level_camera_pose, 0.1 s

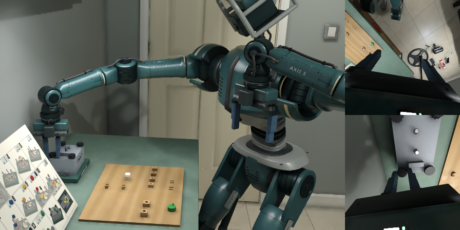R -403 573 1345, -1 100 1, 99 1 10, 27. L 219 357 1026, 0 100 0, 60 0 -80, 110. Base. Camera 671, 1 30 95, 100 -3 0
R399643586499600501599501510027 L555589507500600500560500420110 B500500500

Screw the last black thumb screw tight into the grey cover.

hold
